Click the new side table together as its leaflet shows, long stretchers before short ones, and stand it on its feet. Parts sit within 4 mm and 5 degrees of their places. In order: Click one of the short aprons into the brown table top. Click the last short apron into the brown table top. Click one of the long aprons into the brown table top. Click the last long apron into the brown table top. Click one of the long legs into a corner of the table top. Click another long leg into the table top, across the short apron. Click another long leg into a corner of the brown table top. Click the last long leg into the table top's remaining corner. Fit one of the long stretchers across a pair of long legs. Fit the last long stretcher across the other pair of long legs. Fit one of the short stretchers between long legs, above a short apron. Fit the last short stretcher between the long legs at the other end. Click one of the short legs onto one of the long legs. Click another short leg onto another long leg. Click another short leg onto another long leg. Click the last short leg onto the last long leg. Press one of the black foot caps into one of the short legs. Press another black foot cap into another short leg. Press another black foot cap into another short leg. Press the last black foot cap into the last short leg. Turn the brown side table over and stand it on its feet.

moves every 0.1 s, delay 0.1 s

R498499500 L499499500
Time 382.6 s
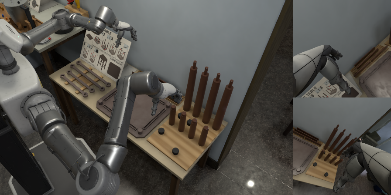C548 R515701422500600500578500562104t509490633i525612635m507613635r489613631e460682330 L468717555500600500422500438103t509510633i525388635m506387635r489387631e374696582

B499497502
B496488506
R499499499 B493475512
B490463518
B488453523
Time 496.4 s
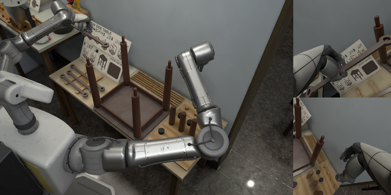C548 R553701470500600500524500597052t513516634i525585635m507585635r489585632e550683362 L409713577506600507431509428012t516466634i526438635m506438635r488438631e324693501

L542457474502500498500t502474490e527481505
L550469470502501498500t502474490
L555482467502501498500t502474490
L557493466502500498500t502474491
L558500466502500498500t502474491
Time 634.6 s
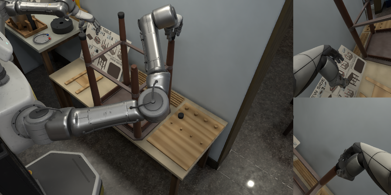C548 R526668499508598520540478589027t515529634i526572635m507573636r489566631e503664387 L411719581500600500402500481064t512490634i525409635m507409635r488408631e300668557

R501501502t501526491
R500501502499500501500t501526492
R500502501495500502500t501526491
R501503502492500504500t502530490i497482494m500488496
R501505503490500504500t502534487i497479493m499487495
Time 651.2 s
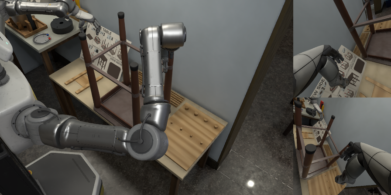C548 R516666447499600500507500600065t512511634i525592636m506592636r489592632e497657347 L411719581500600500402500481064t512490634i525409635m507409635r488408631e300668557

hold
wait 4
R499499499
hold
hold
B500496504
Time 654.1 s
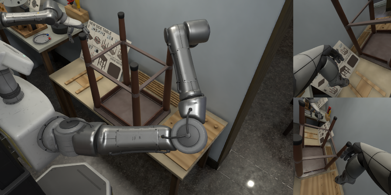C548 R530670455495600501489498599066t512510634i525592636m506592636r489592632e528659352 L397721564500600494407498464064t512490634i525409635m507409635r488408631e294668521

R533560495503509521500 L506528477477510498500
R529564503503510522500 L510529477475510498500
R523565514503511523500e505535509 L515529478474511498500
R516564522503511523500e505537517 L519529480474511498500
R510562530503510522500 L524530481475511498500
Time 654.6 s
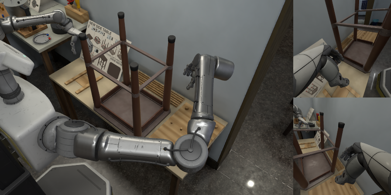C548 R544700456458590510507492599066t512510634i525592636m506592636r489592632e529675348 L402735551498589454402489484064t512490634i525409635m507409635r488408631e303679526

R505560535503510521500 L526530482475511498500
R503559538503510520500 L528529482475510498500
R502559538503510520500 L528530481475510498500
R501558539503510520500e491544546 L528530480475511498500
R499558539503510520500 L527531479475511498500
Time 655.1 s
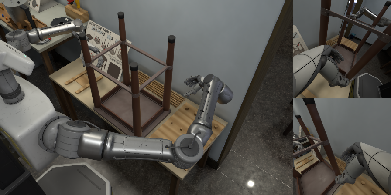C548 R547732475430567524528494596066t512510634i525592636m506592636r489592632e530698364 L415749540488559420401491508064t512490634i525409635m507409635r488408631e329701531

R493555536502508517500 L523533474478509498500
R487551531502506512500 L516534470483507499500
R482538522501504507500 L507528472490505499500e529522488
R481526514 L500519477495503500500
R484514508500501500500 L497511485
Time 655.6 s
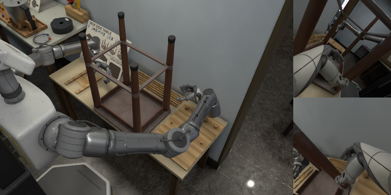C548 R544760493418544536540500591066t512510634i525592636m506592636r489592632e522718385 L425765526476529407403500525064t512490634i525409635m507409635r488408631e354720526

R490508504 L497507490
R495503501
hold
R499498500
L499499499
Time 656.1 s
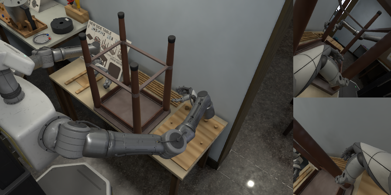C548 R539765495418544537541500591066t512510634i525592636m506592636r489592632e520721385 L424769522475527407403500526064t512490634i525409635m507409635r488408631e353722525

hold
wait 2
R499497499
hold
hold
R498499500
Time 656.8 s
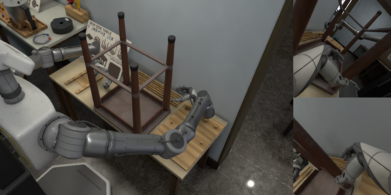C548 R539764495418544537541500591066t512510634i525592636m506592636r489592632e520721385 L424769522475527407403500526064t512490634i525409635m507409635r488408631e353722525

hold
R494501501t501503500i500497500m500496500r500497500 L498500495t501495500i500503500m500504500r500503500
R487505504t501505500i500495500m500495500r500495500 L496502486t501494500i500505500m500505500r500505500
R482507506m500495500e497505504 L494504480i500505500m500505500r500505500
R482507507t501504500i500495500m500494500r500495500e496504504 L494504480t501496500i500505500m500505500r500505500
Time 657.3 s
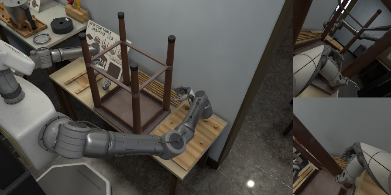C548 R536766497418544537541500591058t512514634i525588636m506588636r489588632e520722385 L423770518475527407403499526056t513485634i525412635m507413635r488412631e350723525

R484507506t501504500i500495500m500494500r500495500e496505505 L495504482500499499500t501496500i500505500m500505500r500505500
R485508505t501504500i500495500m500494500r500495500e496507504 L495504483i500505500m500505500r500505500
R486506505t501504500i500495500m500494500r500495500e496506504 L496503485t501497500i500505500m500505500r500505500
R487504504501500500500t501504500i500495500m500494500r500495500e496505504 L496502486t500497500i500505500m500505500r500505500
R491502503t501504500i500495500m500494500r500494500 L497501490t501497500i500505500m500505500r500505500
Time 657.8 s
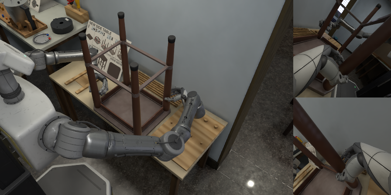C548 R528770500418544537541500591044t513519634i525580636m506579636r489581632e518724385 L421772510475528407403500526043t514480634i525420635m506421635r489419631e341725524

Rt501504500i500494500m500500499r500494500 Lt501497500i500501500m500501500r500505500
Rt500499500i500494500m500500499r499494500 Lt501496501r500502500
Rt500507499i500496499m500496499r500498499 Lt501486497i499509498m500505498r500502499
Rt502524494i499488496m500490497r500496499 Lt503470491i498519495m500511497r500505499
Rt504539487i498479493m500487496r500494498 Lt504459484i498525492m500515495r500507498
Rt505543484i497477493m500486496 Lt504460484
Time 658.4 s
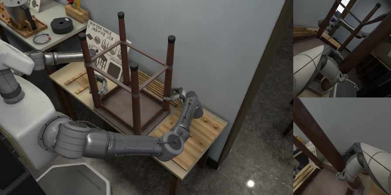C548 R527771501418543537541500591037t514523634i525575635m507577635r489575631e518725385 L421773508476528407403500525037t514476634i524423635m507422635r489423631e340726523

Rt505542484i497476492m499485496r500493498 Lt504459484i498526492m499516495
Rt504540486i498478493m499486496r500494499 Lt504460484
Rt504540485 Lt504460484
Rt504542484i498477492m500485495 Lt504459484
Rt504540485i497478493m500486496 Lt504459484
R499497499t503532490i498482495m500488497r500495499 L499497499t504459484
R499493499t503536488i498480494m500487496r500494499 L499493499t504459484
R499488499t504540485i498478493m500486495r500493498 L499488499t504459484
R499481499t504542484i497477492m499485495 L499482499t504459484
